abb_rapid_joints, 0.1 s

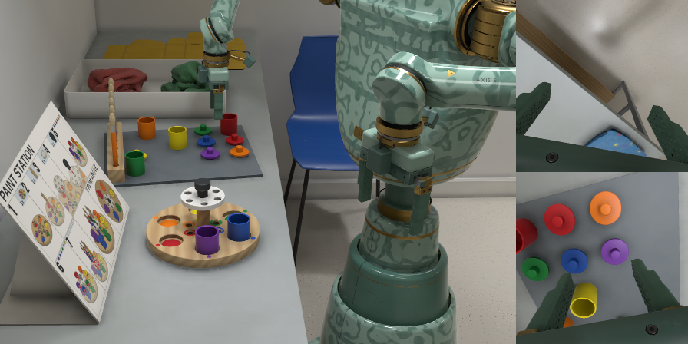R joints 5 103 -39 127 90 -60 77, 265 -439 133, 1 -1 -100, 38 93 0, 65. L joints 98 73 -93 113 125 -108 74, 410 370 272, 1 0 -100, 0 100 0, 110. Torso joints 397. Base. Camera 1137 1108 843, -49 -75 -45, -84 54 1
T_ROB_R: MoveAbsJ [4.6,102.5,-39.5,127.2,90.0,-59.7,76.7], vmax, fine, tool0;
T_ROB_R: g_MoveTo 65.4;
T_ROB_L: MoveAbsJ [97.6,73.0,-93.1,112.7,125.2,-108.1,74.2], vmax, fine, tool0;
T_ROB_L: g_MoveTo 110.0;
Set_torso [397.2];
Set_base [0.0,0.0,0.0];

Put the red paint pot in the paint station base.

T_ROB_R: MoveAbsJ [7.3,112.0,-52.9,125.9,89.8,-42.9,63.9], vmax, fine, tool0;
T_ROB_L: MoveAbsJ [97.8,73.0,-93.1,112.8,125.4,-108.4,74.4], vmax, fine, tool0;
Set_torso [395.9];
Set_base [0.1,-0.1,0.0];
